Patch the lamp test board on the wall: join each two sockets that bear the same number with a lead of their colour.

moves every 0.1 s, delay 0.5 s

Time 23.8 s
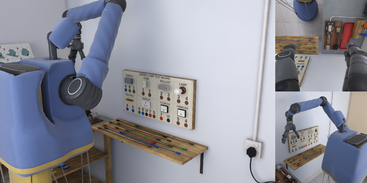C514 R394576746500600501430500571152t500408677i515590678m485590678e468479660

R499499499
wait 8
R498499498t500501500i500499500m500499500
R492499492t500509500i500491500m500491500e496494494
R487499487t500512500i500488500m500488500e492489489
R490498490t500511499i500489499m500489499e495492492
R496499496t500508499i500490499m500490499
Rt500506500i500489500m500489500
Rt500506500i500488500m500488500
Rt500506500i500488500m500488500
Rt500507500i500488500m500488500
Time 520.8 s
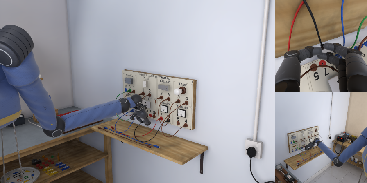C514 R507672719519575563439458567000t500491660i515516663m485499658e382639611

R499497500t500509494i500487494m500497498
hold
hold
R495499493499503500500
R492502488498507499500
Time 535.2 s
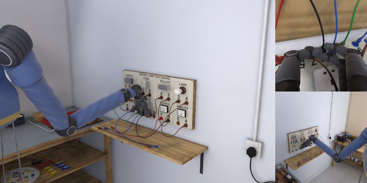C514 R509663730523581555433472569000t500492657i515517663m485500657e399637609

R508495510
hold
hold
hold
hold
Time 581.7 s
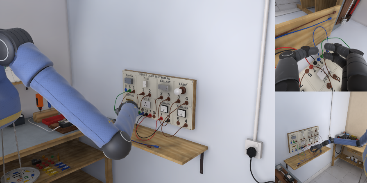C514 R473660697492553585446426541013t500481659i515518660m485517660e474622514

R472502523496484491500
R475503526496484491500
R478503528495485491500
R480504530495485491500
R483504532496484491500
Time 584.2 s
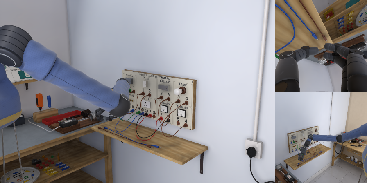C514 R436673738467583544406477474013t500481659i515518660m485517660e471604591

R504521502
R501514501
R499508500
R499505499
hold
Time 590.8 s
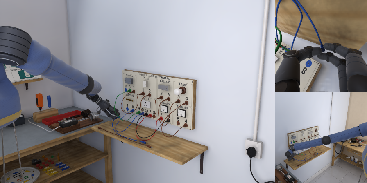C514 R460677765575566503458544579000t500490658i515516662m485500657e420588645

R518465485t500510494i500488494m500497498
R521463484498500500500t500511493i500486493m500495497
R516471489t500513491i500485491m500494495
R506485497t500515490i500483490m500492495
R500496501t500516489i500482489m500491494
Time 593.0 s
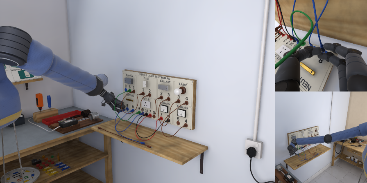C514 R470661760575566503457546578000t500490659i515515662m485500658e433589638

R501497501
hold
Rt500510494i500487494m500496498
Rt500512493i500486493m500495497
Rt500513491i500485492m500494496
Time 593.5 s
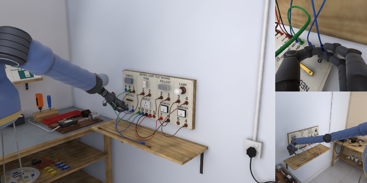C514 R472662762575566502457546578000t500490659i515515662m485500658e432586640

Rt500517488i500482490m500491494
R501498501t500520485i500479488m500489492
R504498503t500521484i500478487m500488491
R503497503
R502497502
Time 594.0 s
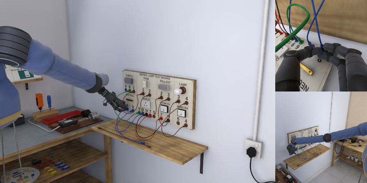C514 R473661763575566503457546578000t500490660i515515661m485500658e432585641

hold
hold
hold
hold
hold
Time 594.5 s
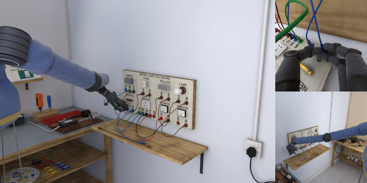C514 R474661764575566503457546578000t500490659i515516662m485499658e431584642

hold
R499498499t500517488i500481490m500492494e493493507
R497498498501501500500t500507496i500492497m500497498
R496499496508500498500t500499500i500501500m500501500
R496501493514499495500t500498500i500502500m500502500
R498502492517498493500t500496500i500504500m500503500
R498502493518498493500t500496500i500505500m500504500
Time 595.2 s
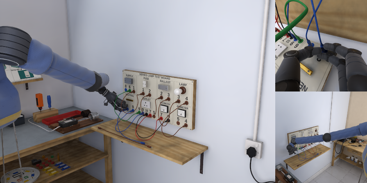C514 R474661764575566503456546577000t500490659i515516662m485499658e431584642

R499503495518497494500t500492500i500507499m500515501
R499502497516497494500t500494499i500502498m500515501
R500500498510498496500i500498499
Ri500496499m500506501
hold
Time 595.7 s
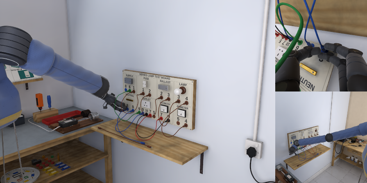C514 R473662763579560515458534584000t500488660i515517662m485501658e442588633

R498498499
Rt500505500i500496500m500496501
R500498499i500495500
R501498499499500500500t500505500i500495500m500495500
Rt500504500i500495500m500495500
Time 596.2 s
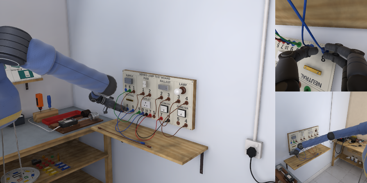C514 R474663762582548531457518589015t500481659i515519660m485517659e453586626

Rt500503500i500501500m500495500
Rt500503500m500495500
Rt500504500m500495500
Rt500499500i500499500m500499500
Rt500505496i500493497m500495497
Rt500512490i500486493m500490493
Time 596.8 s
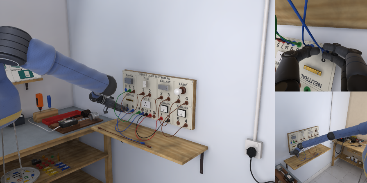C514 R474663762582548530457518588004t500486659i515514660m485513660e453587626

R499498500t500514490m500489493
R501498501t500511494i500489496m500494497
R503497502t500508496i500492497m500497499
R505497504t500511494i500490496m500496498
R507497505t500513492i500488495m500494496
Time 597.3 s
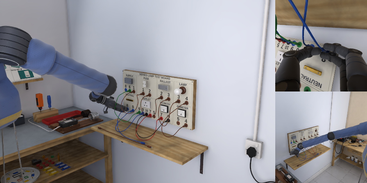C514 R474663762582548530457518588000t500489658i515514660m485507660e453587626

R508497507t500515491i500487495m500492495
R509497508t500517489i500486494m500491494
R509497507t500519488i500485494m500490494
R508496504t500518488m500491494
hold
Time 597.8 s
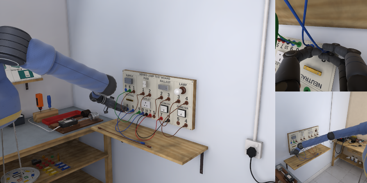C514 R475663762582548530457519588000t500491657i515512658m485502657e453586627

hold
hold
Re495492509
Re493487513
Re492485515
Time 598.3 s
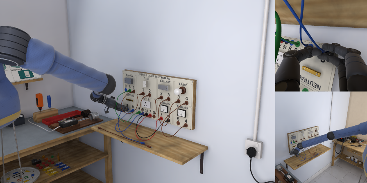C514 R476663763582548530456519588000t500491657i515512657m485500656e452585628

Re491483516
Re489483517
R508496503e488482518
Re488482518
Re487481518
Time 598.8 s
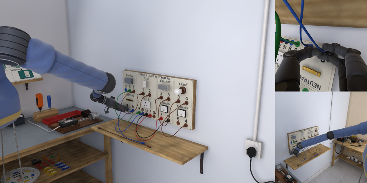C514 R476663763582548531456519588000t500491657i515512657m485500656e452584629

Re485482518
Re485483517
Re484483517
Re483483517
R508497502500502500500e483484516
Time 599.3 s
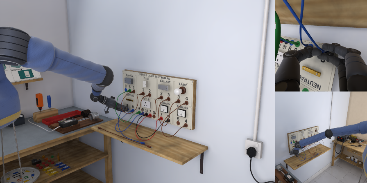C514 R476663764582548531456518588000t500491657i515512657m485500656e449576636

Re482485516
Re482485515
Re482486514
Re481487514
R506497501t500517489i500485494m500493495e483490512
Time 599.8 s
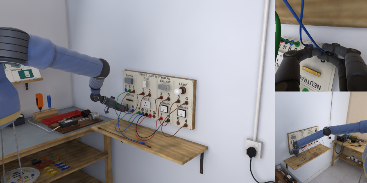C514 R476663764582548531456518588000t500491657i515512657m485500656e443567643

R502498499t500509494i500491497m500500498e490496506
R498498497t500497499i500501501m500512502e493501503
R497498497t500490502i500506502m500516503
R495495497t500489503i500507503m500515504
R491490498i500506502m500514504
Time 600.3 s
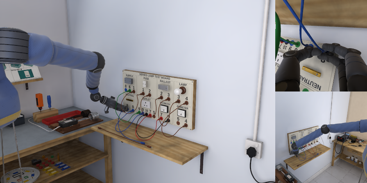C514 R476663764582548531456518588000t500491656i515512657m485500656e436558650

R485487499m500513504
R481483500m500504501
R477482502t500500499i500499500m500499500
R466484507
R458488507t500501500
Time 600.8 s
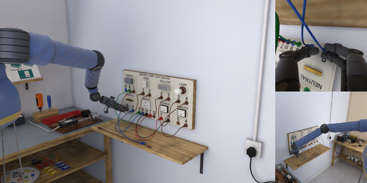C514 R475662763582548530457518589012t500481658i515518660m485513658e435555651

R455491495500501500500e473501512
R458494482500502500500e480498509
R467495478501502500500e486500506
R475498479501503501500e482491509
R479499480501504501500e473477514
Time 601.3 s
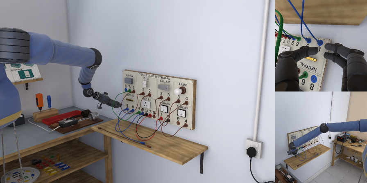C514 R463655765582548531457518588017t500480658i515519660m485519660e431552653

R480497473502505502500e468464517
R483497461503509504500e472459514
R491497451503512505500e481463509
R500498448504514506500e495472503
R508499449505515507500e509478498
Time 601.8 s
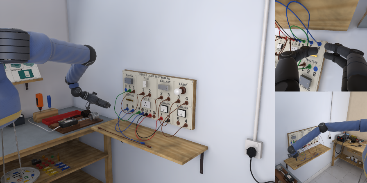C514 R442653756582549529459516590016t500480659i515518660m485518660e423549658

R514500451505516508500
R518501452505517508500e523485492
R520501453506516507500e525484490
R522500455506516507500e533488486
R525502455505516507500
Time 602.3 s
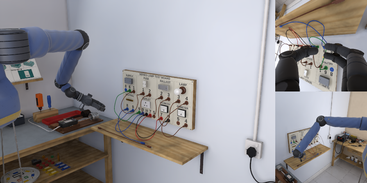C514 R438653733582554519474505596015t500481659i515518660m485518660e413527663

R529501458505515507500
R532503459505514507500
R534505461506514507500e548498471
R534507463506514507500e545498470
R534509466505513506500
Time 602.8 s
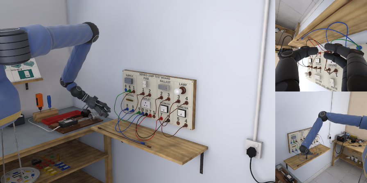C514 R449654708577564504502492600015t500481659i515518660m485518660e428517657

R535511467504512506500
R535513470504511506500e544513463
R533513473505510505500
R532514475505510504500
R533516477504509504500e536521460
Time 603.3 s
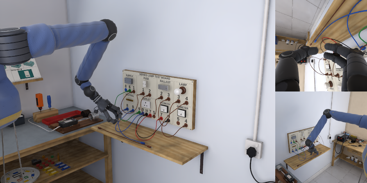C514 R467658686567574492529483594015t500481659i515518660m485518660e454513643

R533515479503508504500
R529513483503507503500
R519508489503504502500e519516475
R508503495
hold
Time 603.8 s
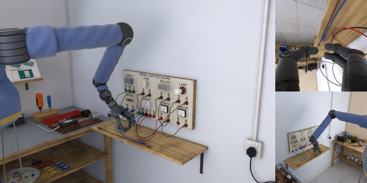C514 R487667671557581486549480585015t500481659i515518660m485518660e476518624

R498498500500500500500
hold
hold
hold
R499498499
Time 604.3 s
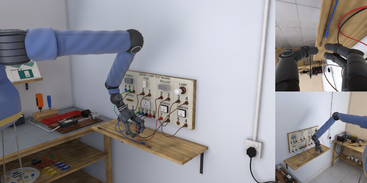C514 R499673665552584485557479579015t500481659i515518660m485518660e488526609

R499498500
R499498500
hold
hold
R504511505e498517502
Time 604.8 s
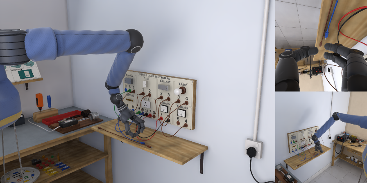C514 R499673665552584484558479579015t500481659i515518660m485518660e488526609

R509523511e496533504
R511529513e493535507
R510528513e492528508
R506520509e495526503
R502514503e500526495
R500508500
R499505499
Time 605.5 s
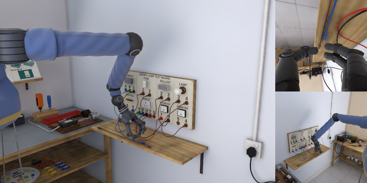C514 R500676667552584484558479579015t500481659i515518660m485518660e488532609

R499502500
hold
hold
Rt500504500i500495500m500495500
R498501499499500500500
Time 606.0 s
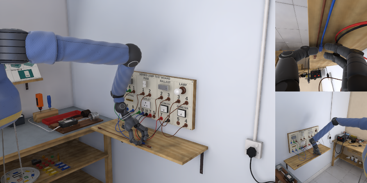C514 R504689672552584484558479579015t500481659i515518660m485518660e486544610

Rm500495500
Rt500503500i500495500m500495500
Rt500503500m500495500
R498501498t500504500m500495500
Rt500504500i500496501m500495500
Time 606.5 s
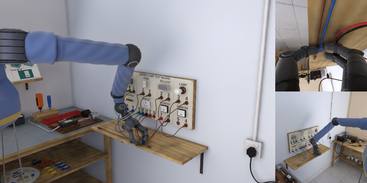C514 R504690672552584484558479579015t500481658i515518660m485518660e486544610

Rt500499500i500500501m500495500
Rm500495500
Rt500503498i500498499m500499499
Rt500505497i500497499m500499498
Rt500505498i500496499
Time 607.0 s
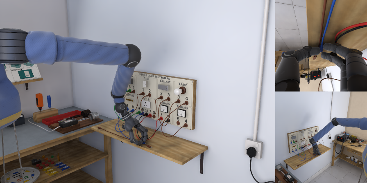C514 R505690673552584484558479579003t500487659i515515659m485509660e486544610

Rt500504498m500499499
Rt500504498i500495499m500499499
R498497498t500505497m500498499
R497492497i500494499
R496484496t500506497m500498499
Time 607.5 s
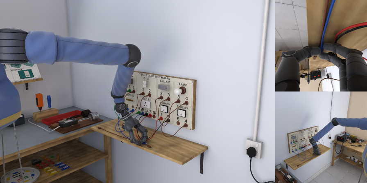C514 R505690673552584484558479579000t500488658i515515659m485504660e486544610

R494476495i500493497m500497498
R493478495t500505497i500494497m500498499
Rt500506496i500493497
R498497499t500505497
hold
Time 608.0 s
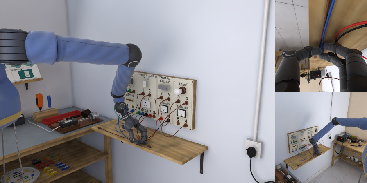C514 R504689672552584484558480579000t500489658i515516660m485504658e486544610

R499498500
hold
hold
hold
hold
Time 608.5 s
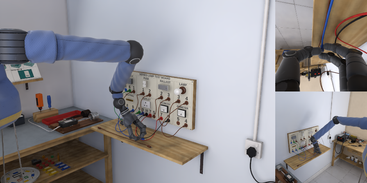C514 R502682670552584484557480579000t500489658i515516660m485503658e488540607

hold
R493485499500498500500t500506496m500498499
R487471499499495500500t500507495i500492496m500497498e503483498
R481461501498493499500t500508495i500491496m500496498e500477503
R477457503496491499500t500510494i500489495m500495497
R474455506495489499500t500512492i500488494m500494496e496475508
R472456509495487499500t500513491i500486493m500493496
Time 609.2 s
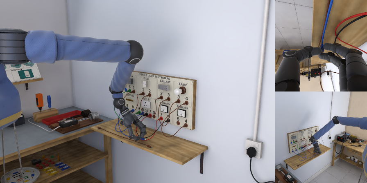C514 R502682670552584484558480579000t500489658i515515660m485503658e488539608

R470459512494485499500t500513491e481455524
R469463514493484499500t500514491i500484492m500492496e474450530
R469464518493484499500t500515490m500492495e478464523
R470470518494484499500e478469520
R473473521494483499500i500482491m500492495e474469523
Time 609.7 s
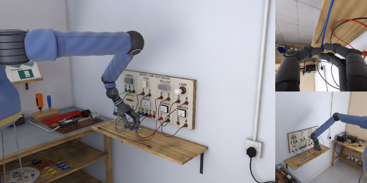C514 R492662672555583489544483588000t500490658i515516661m485502657e489526608

R473475524493483499500t500513491i500484492m500494496e476475520
R473477527494484499500t500510494i500487494m500496498e480485517
R473478529494484499500t500509494i500488494m500497498e481487515
R473480529494483500500t500508495i500489495m500498499e482489514
R472483530494483500500t500510494i500488494m500496498e482491514
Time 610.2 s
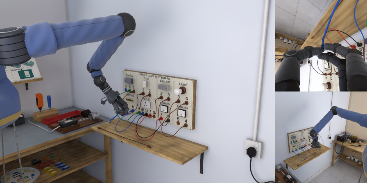C514 R476642680559581498515492599000t500491658i515516661m485500657e478503620

R472486531495483499500t500512492i500486493m500495496e481495515
R472491533495483499500t500511492i500487493e480498516
R476496536495483499500t500508495i500489495m500497498
R481498539495483499500t500510494i500488494m500496498
R487500543494483500500t500512492i500486493m500495497e490513512
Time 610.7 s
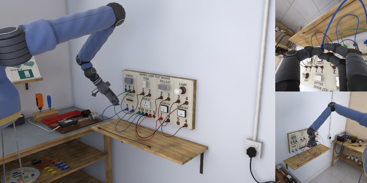C514 R462631696560580507482504598000t500490659i515516661m485501658e465492629

R493501547495484500500t500513491i500485492m500493496
R499501548497487500500t500515490i500483491m500492495
R504501549498489499500t500516488i500482490m500491494
R509502549499493499500t500517487i500481489m500491493e492528512
R515503547m500490493e492532512
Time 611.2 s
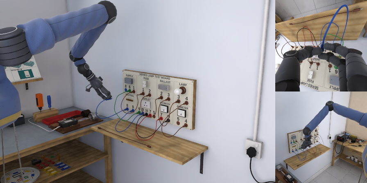C514 R448627716558580518452516586000t500490659i515516661m485501658e454490638

R520506543t500517488e488529513
R522505539i500480489e492534510
R521504531e494532508
R518504522
R510500512
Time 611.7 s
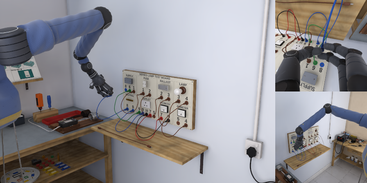C514 R448628743554581523435523572000t500491659i515516661m485500658e447499645

R503499502501500500500
Rt500516489i500481490m500492495
Rt500513491i500484491m500494496
Rt500509494i500487493m500497498
Rt500508495i500488494m500498499
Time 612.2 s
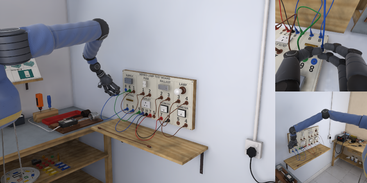C514 R459632764554581523434523572000t500491659i515516661m485500658e442513650

hold
Rm500497498
hold
hold
R513483495499499499500
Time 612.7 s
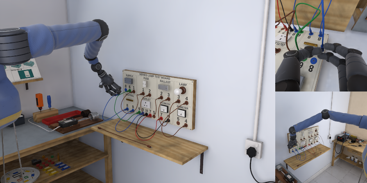C514 R460632764554581524434522572000t500491659i515516661m485500658e442513650

R525471491498498499500
R520477494499498500500t500510493i500487493m500496497
R508491498t500509495i500488494m500497498
R500498501
hold
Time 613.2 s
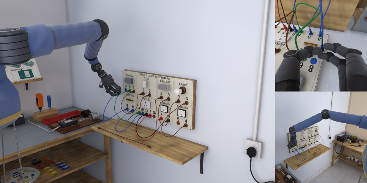C514 R460632764554581524434522572000t500490659i515516661m485501658e442513650

Rt500509494
hold
hold
hold
hold
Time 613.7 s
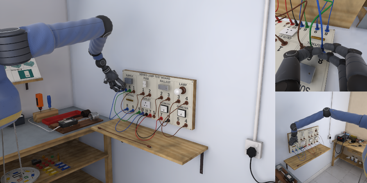C514 R469624762554581524433524570000t500490659i515516661m485501658e447508646

R498498499
hold
hold
hold
hold
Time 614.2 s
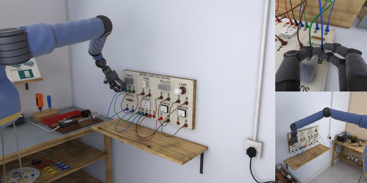C514 R469624763554581524433524570000t500490660i515515661m485501658e448508646

hold
R501498502
R503498504e497513504
R503498504e498515504
R503499503e499514502
